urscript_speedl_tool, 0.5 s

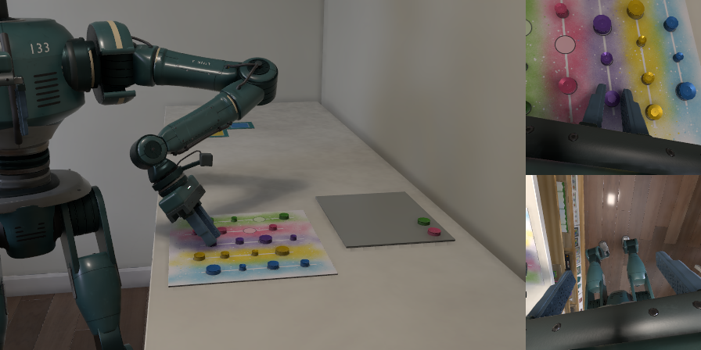R -446 229 880, 0 100 0, -90 0 -44, 110. L -104 488 1039, 57 81 -10, -18 0 -98, 21. Base. Camera 510, 0 33 95, 100 0 0

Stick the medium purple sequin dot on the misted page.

speedl(in_tool([0.000, 0.000, 0.000, 0.00, 0.00, 0.00]), a=5) # right
rq_move(0) # right
speedl(in_tool([0.002, 0.001, -0.001, 0.00, 0.00, 0.00]), a=5) # left
rq_move(190) # left
set_base([0.000, 0.000, 0.000])
